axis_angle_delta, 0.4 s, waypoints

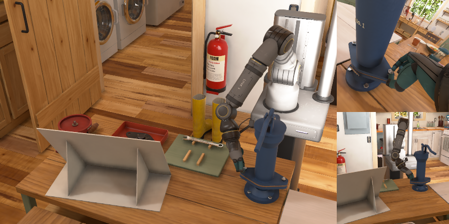R 509 -35 76, -2 37 -93, 98 20 6, 2, tips 12 28 90, 16 47 91, 6 37 57. Base. Camera 1646 207 1035, -77 -36 -53, -41 91 -2

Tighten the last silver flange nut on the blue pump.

position: -0.1 0.2 0.0; rotation: 0.22 0.05 -0.97 51.3; gripper: 0.0; thumb: 0.4 0.8 -0.3; index: 0.1 -0.5 -0.2; middle: 0.0 0.0 -0.3
